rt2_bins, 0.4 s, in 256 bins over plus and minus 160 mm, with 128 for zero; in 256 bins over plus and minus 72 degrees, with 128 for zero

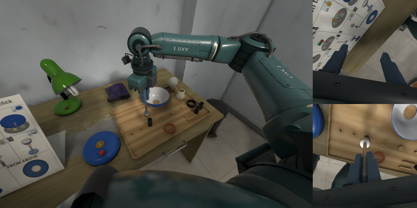R 448 -119 184, 0 0 -100, 64 -77 0, 9. L 381 361 300, 1 0 -100, -85 -52 -1, 64. Base. Head -22 45. Camera 105 -30 503, 66 -26 -71, -37 -93 0

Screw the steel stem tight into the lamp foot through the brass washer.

0 116 207 133 128 128 147 254 128 128 128 128 128 128 107 128 128 128 128 128
